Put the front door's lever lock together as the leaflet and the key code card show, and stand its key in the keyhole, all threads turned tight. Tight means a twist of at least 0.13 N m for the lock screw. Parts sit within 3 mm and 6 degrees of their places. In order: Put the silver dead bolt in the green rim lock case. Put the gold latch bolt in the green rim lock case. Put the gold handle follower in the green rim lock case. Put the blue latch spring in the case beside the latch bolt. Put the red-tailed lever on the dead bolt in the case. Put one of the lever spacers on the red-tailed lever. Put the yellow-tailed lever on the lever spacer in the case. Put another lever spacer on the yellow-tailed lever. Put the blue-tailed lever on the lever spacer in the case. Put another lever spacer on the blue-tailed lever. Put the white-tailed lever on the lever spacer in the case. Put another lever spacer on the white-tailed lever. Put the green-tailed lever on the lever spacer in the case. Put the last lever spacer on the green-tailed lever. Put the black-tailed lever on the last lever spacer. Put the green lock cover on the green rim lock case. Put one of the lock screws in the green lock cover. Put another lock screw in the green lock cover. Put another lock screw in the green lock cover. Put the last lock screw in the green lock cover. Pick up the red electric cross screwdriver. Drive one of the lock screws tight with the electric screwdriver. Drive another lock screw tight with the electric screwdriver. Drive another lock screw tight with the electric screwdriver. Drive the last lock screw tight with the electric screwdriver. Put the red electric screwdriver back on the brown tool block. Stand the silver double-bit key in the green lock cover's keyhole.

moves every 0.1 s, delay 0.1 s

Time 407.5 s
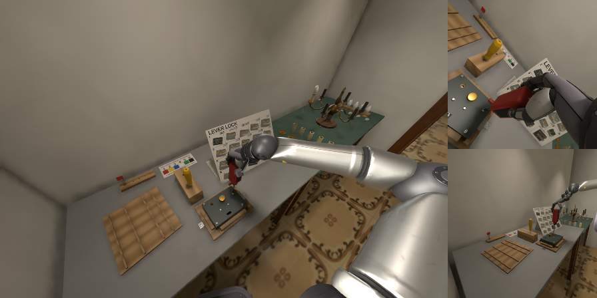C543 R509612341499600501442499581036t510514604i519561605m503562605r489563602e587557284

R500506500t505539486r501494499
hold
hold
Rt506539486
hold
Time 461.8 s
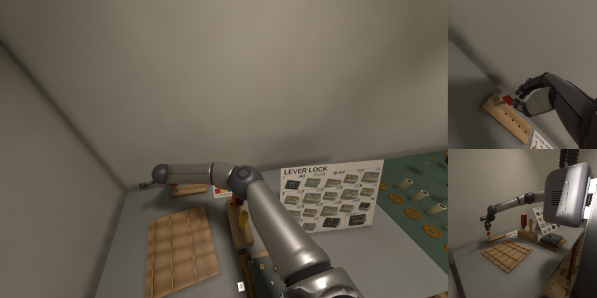C543 R440648351500600500483500599010t513530602i519553604m505554604r491534555e514584305

R498509499500499501500t500495502i500501501m500500501r500500501
R498514499r500500501
R499514500i501505502
R499511500500499500500
R500509499m500501500
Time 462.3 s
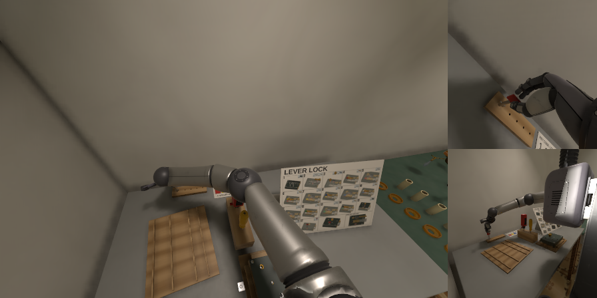C543 R440653351500600500483500598016t513525605i520554605m505554605r491534556e513586305

R500505499
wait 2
Rt500502500i500499500m500499500
Rt500506500i500495500m500495500
Rt500506500
Rt500506500i500495500m500495500
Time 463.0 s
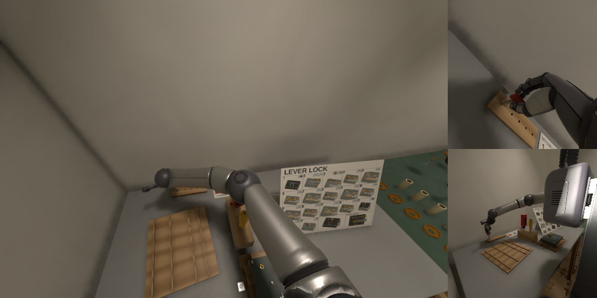C543 R439654351500600500482500598015t513526605i520553605m505553605r491534556e513588304

Rt500506500i500494500m500495500
Rt500506500i500494500m500495500
Rt500506500i500494500m500495500
R500498499t500504498i500498499m500499499
R500496499t500509496i499497498m500498498r500500498
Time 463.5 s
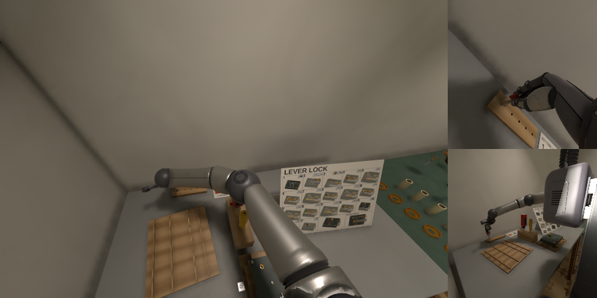C543 R439654351500600500482500598002t513532606i520547606m506547606r491534556e513588304

R500491499t501512495i499496497m499496497
R500485499t501511496r500500497
R505479493500504500500i499495498
R514475484500509500500t501509497r500500498
R525475472500517500500
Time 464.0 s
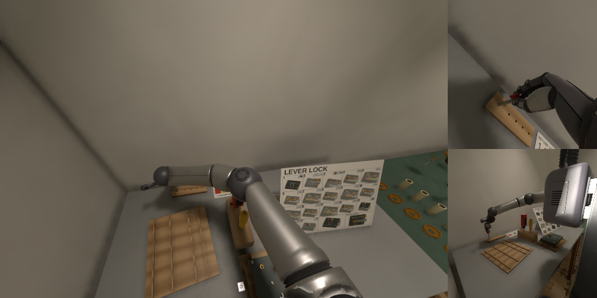C543 R440650351500600500483500599001t513533605i520547605m505547605r491534553e514585305

R535480462500526500500r500500498
R540485457500533500500
R541489457500537499500e514494504
R539491458500539499500r500500498e508501502
R537493460499540499500
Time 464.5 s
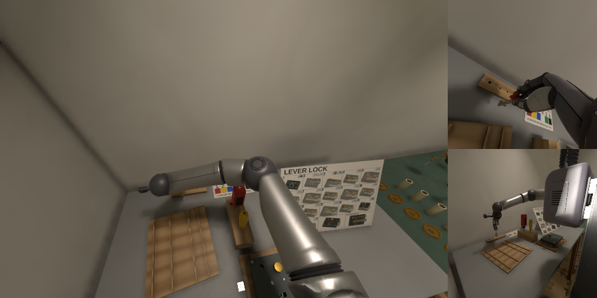C543 R454642336499600500521500598001t513533605i520547605m505547605r491534551e523578308

R536493461499540500500
R535494462499540499500r500501498e496473498
R534494462500539499500e495463497
R534493463500540499500e494458495
R535494462500540499500e500466495
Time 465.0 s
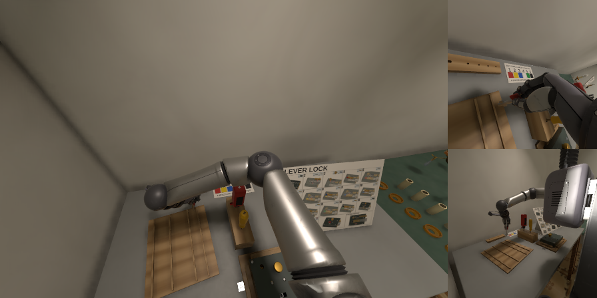C543 R468639321499600500568501574001t513533605i520547605m505547605r491534548e524572308

R536494463499540499500r500501499e501464493
R537494461499540499500e509470495
R538493459499541500500e518481498
R540493457499540500500
R542493455499538499500
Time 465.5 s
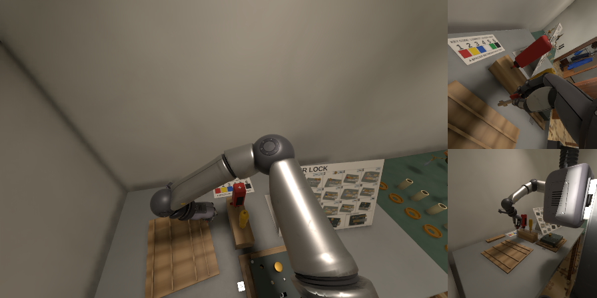C543 R485636303499600501598501517001t513533605i520547605m505547605r491536547e527559306

R540494457499532499500
R535495461499524499500
R525497471499515500500
R513498483
hold
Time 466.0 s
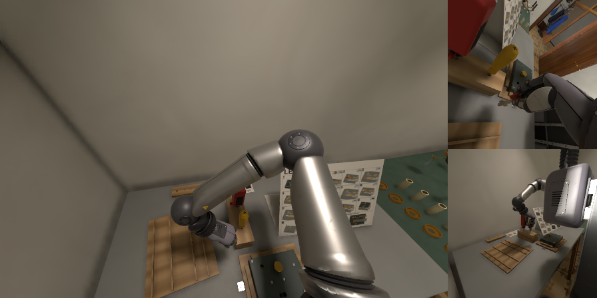C543 R501634286500600500597501474001t513533605i520547605m505547605r491536547e540556306

hold
hold
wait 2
R500500500
R499501500
hold
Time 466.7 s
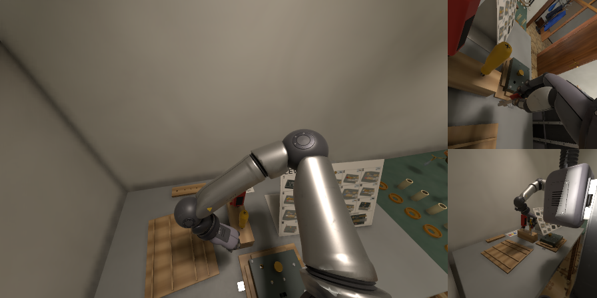C543 R502634285500600500596500472001t513533605i520547605m505547605r491536547e541556306

hold
hold
B499500499
B495501490
B487503475
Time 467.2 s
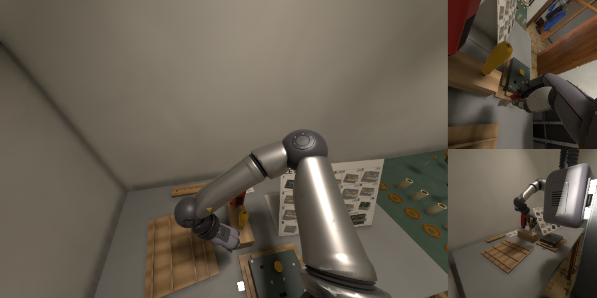C543 R502634285500600500596500472001t513533605i520547605m505547605r491536547e541556306

B478505460
B470506447
B465508438
B463509432
B464509431
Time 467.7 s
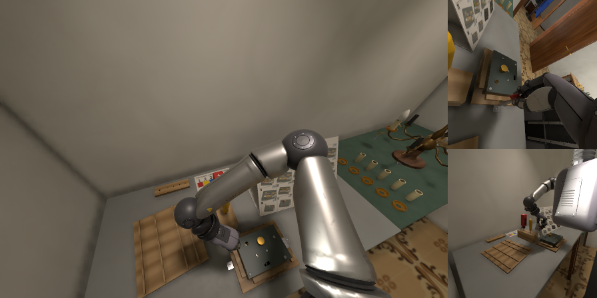C543 R502634284499600500596501472001t513533605i520547605m505547605r491536547e538556309

B466508435
B469507443
Rt502510497i498494498m500495498 B475506454
B483504468
B492502484
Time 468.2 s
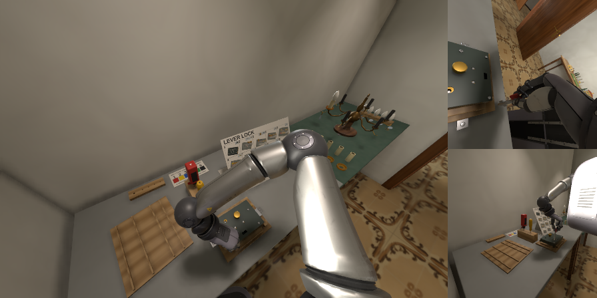C543 R502634285499600500596501472001t513533605i520546605m505547605r491536547e539556309

hold
hold
hold
R500499499
hold
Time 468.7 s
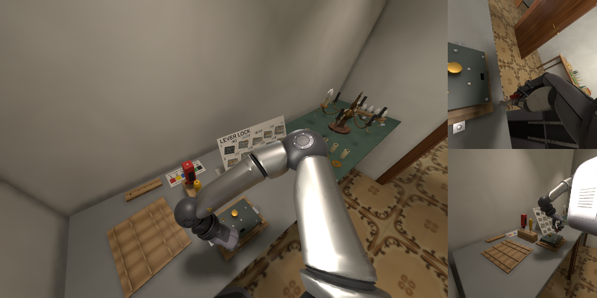C543 R502634285500600500596500472001t513533605i520546605m505547605r491536547e541556305

hold
hold
R507500509500507500500
R515501518500515500500
R522502526500525500500
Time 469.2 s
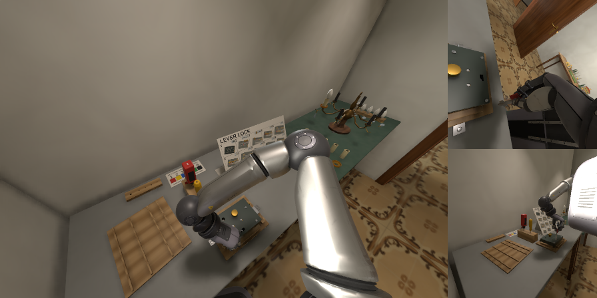C543 R504634286500600500595500468001t513533605i520546605m505547605r491536547e542556306

R526504529500531500500
R527505531500535500500
R526508529500536499500
R520514523500530499500
R513519515500523499500
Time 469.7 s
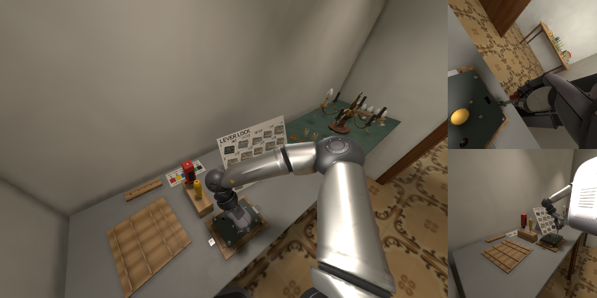C543 R515637299500600500569500428001t513533605i520546605m505547605r491536547e558558303

R506515508501513500500
R502508503
R500502500
hold
hold
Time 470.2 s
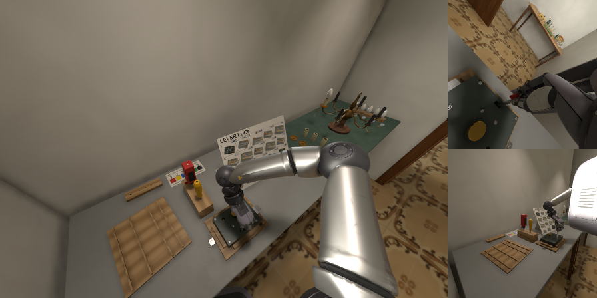C543 R517642302500600500557500418001t513533605i520546605m505547605r491536547e563562303

hold
hold
R498498500
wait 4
R499501499499501499500
R500503500498501499500
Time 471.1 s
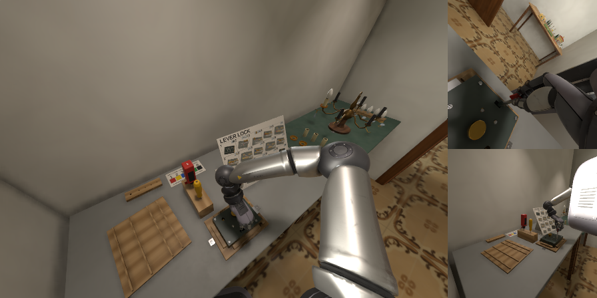C543 R517641302500600500557500418001t513533605i520546605m505547605r491536547e562561303

R500505500
R499506500
R499506499
R499506499
R499506499
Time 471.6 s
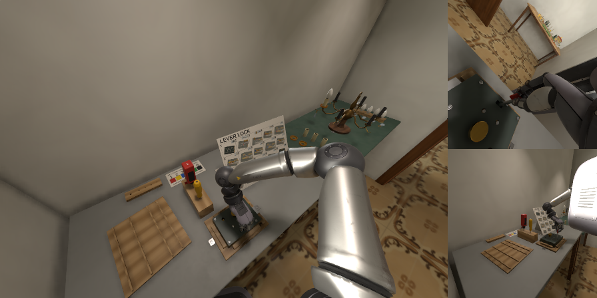C543 R517644302500600498556498417001t513533605i520546605m505547605r491536547e562563303

R499507499
R499507499
R499506500
R499506500
R499506499
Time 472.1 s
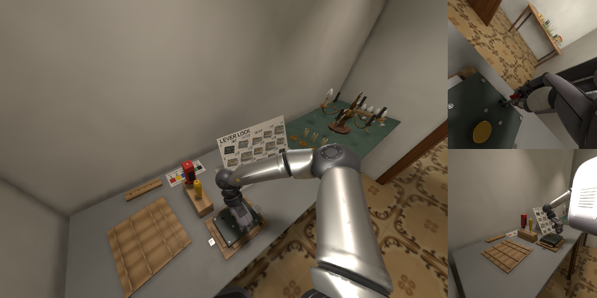C543 R517647303500600498556498417001t513533605i520546605m505547605r491536547e561564304

R499506499
R499506499
R500506499
R500507499
R499506499
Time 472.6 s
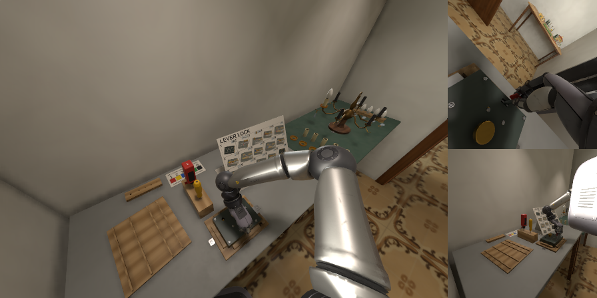C543 R517650303500600498556498417001t513533605i520546605m505547605r491536547e560566305

hold
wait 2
Rt500508497i499496499m500496498
Rt500503499i500498499m500499499
Rt500499500i500501500m500501500
Rt500498500i500502500m500502500
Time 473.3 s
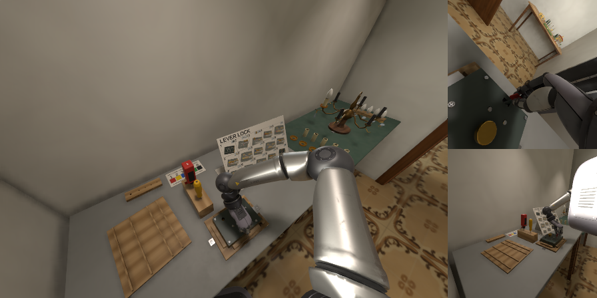C543 R517651303500600498556499417001t513533605i519547606m505547605r491536547e560567305

Rt500497500i500503500m500503500
Rt500496500i500504500m500504500
Rt500489500i500511500m500511500r500499503
Rt500482500i500518500m500518500r500498505
Rt500476499i500522500m500522500r500498507
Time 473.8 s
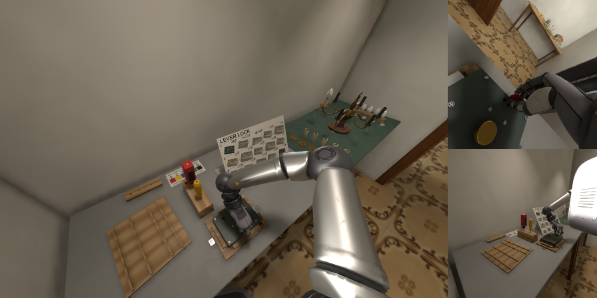C543 R517651302500600498556499417017t513525605i520555606m505555605r491535548e560567305

Rt500473499i500526499m500526500
Rt500475499i500524499m500524500r500500504
Rt500483499
Rt500491499
hold
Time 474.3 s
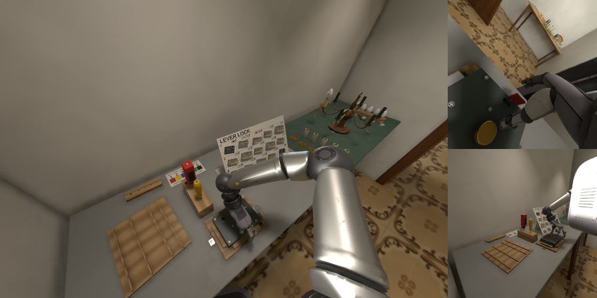C543 R517651302500600498556499417080t512491604i520589604m505588606r491534555e560567305

hold
hold
hold
hold
hold
hold
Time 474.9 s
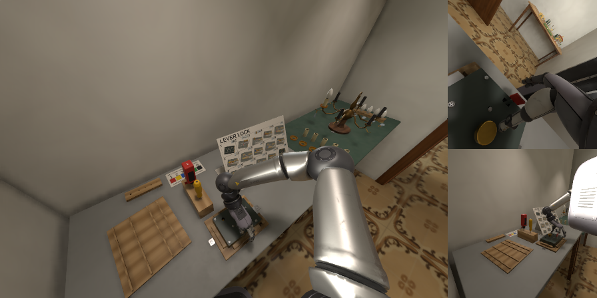C543 R517651302500600498556499417080t512490603i520589604m505590605r491534555e560567305

hold
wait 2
R500496500
R500492500
R499485499
R499480499
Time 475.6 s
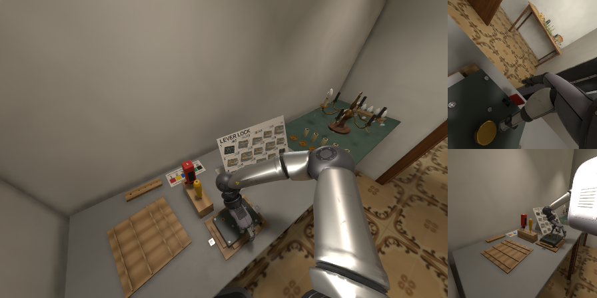C543 R517651303500600498556499417080t512490603i520589604m505590605r491534555e560566305

R499469499
R499459499e510483492
R499454499
R499456499
R499469499
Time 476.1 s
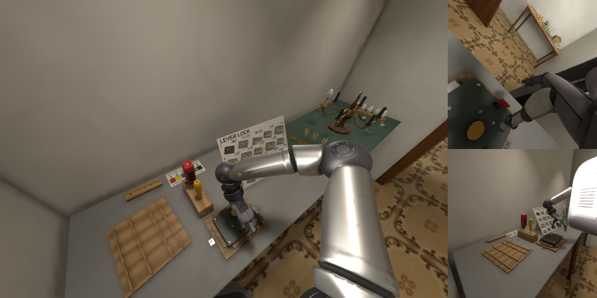C543 R517637303500600499556499417080t512490603i520589604m505590605r491534555e564560302

hold
R499495499
hold
hold
hold
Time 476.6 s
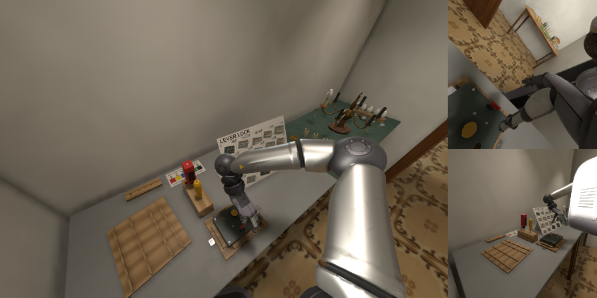C543 R517629302500600499556499417080t512490603i520589604m505590605r491534555e565556300

hold
hold
hold
hold
hold
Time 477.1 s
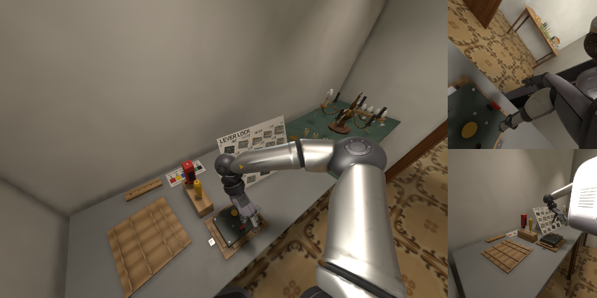C543 R517629303500600498556499417080t512490603i520589604m505590605r491534555e565556300

hold
hold
hold
hold
hold
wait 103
done
